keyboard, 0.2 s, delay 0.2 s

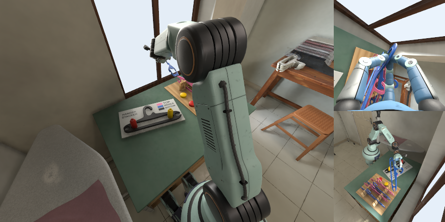R -22 351 764, 6 51 86, 77 -57 29, 1, tips 0 -11 146, 5 5 145, -7 5 145. Base. Camera 668, 0 75 66, 100 0 0

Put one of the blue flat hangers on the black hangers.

> a28 f14 s27 k2 e7 l8 x1
